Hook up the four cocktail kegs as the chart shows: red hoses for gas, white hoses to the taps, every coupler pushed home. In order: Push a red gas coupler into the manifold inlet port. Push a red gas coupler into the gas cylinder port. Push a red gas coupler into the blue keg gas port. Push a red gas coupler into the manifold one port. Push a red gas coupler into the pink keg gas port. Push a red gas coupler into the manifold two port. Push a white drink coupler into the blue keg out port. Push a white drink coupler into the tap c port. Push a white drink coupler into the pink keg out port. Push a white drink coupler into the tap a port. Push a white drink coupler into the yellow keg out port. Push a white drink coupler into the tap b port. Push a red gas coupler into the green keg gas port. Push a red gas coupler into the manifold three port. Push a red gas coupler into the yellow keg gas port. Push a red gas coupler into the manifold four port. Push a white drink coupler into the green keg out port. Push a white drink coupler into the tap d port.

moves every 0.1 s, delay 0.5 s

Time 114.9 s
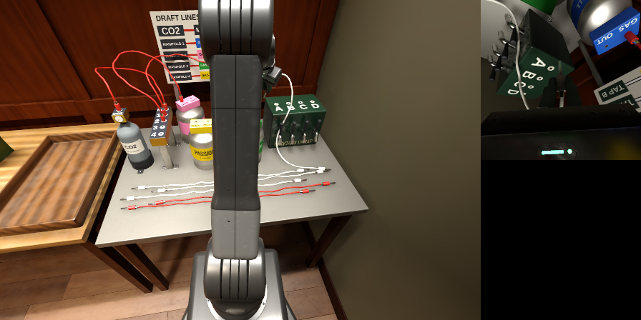C545 R518600452520583553416487552015e492522334 E498545

R486519511
R495512504
R499504500
hold
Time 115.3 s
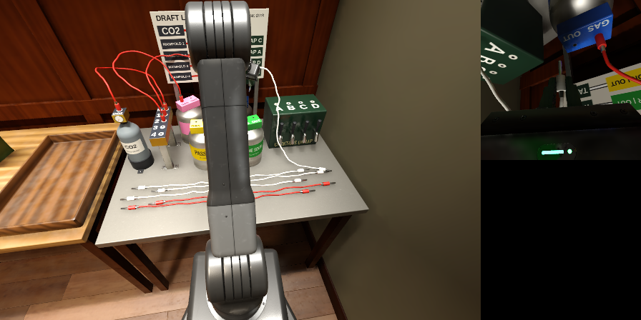C545 R503603466527572564408499539015e485528343 E498545

hold
hold
R501503500
R502507500
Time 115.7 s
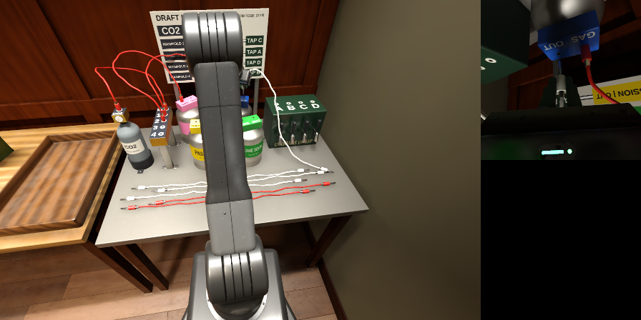C545 R499608470526571566407500537015e483531347 E498545

R502509499
R500507499
R500507499
R500507499
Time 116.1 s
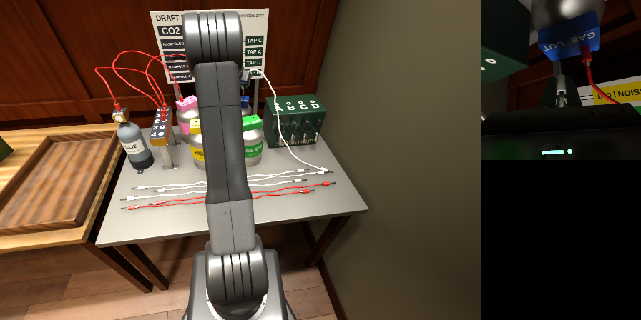C545 R499609470526571566407500537015e483531347 E498545

R500504499
hold
hold
R500506499
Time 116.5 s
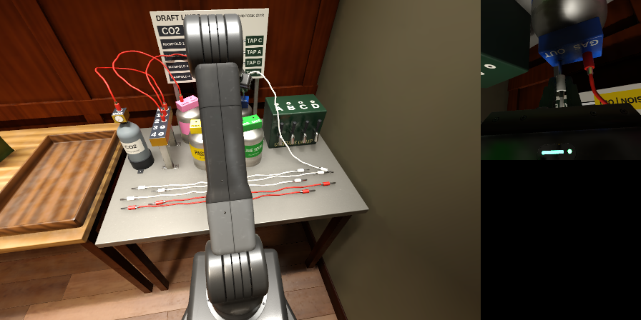C545 R499613470526571566407500537015e483532349 E498545

R501513499
R501517499
R501518499
R501519499
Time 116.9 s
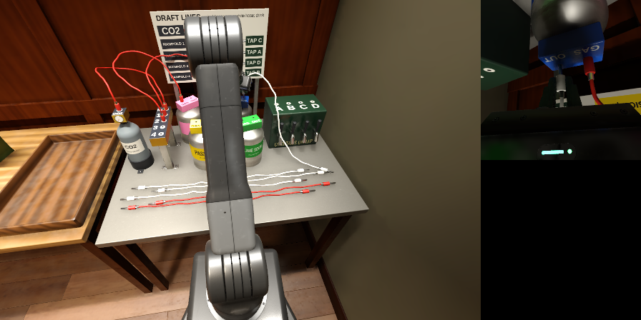C545 R499614470527571566407500537015e483532349 E498545

R501518499
R501513499
hold
hold
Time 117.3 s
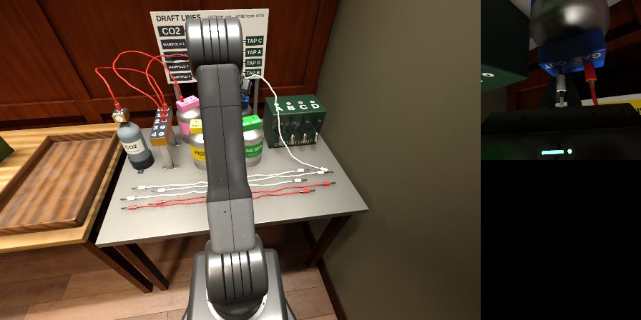C545 R499618471527570567407500537015e483534352 E498545

R501508499
R501503499
R501501499
R501499499
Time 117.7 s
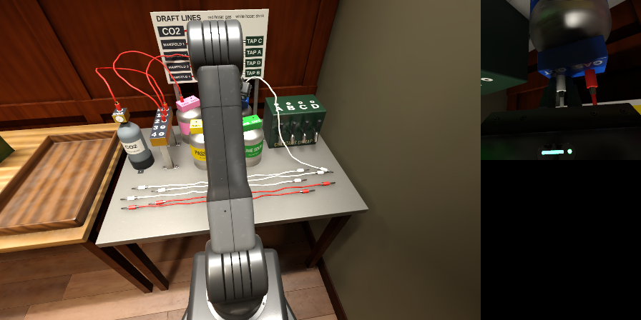C545 R499619471527569567407500537015e484534353 E498545

R501498498
hold
hold
R501498498500500500511
hold
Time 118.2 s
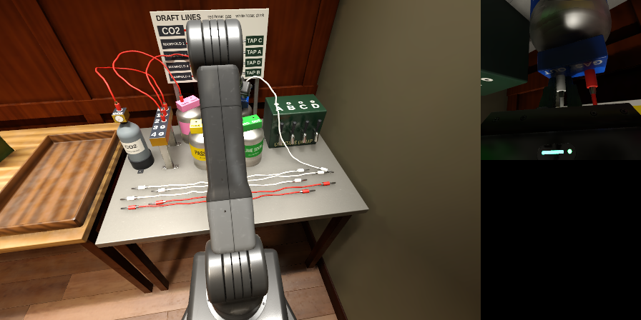C545 R499619470527570566407500537015e483534352 E498545

hold
hold
hold
hold
hold
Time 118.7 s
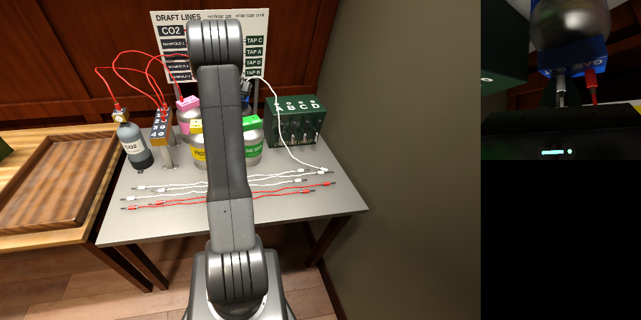C545 R499619470526571566407500537015e484534351 E498545

hold
R499500499
hold
hold
hold
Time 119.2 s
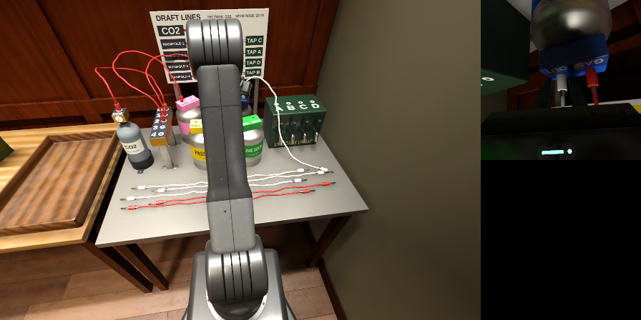C545 R499619470526571566407500537026e483534351 E498545

R498492493
R495484485
R494477474499500499500
R497474467498498499500
R504480468494494497500
R511489473490490495500
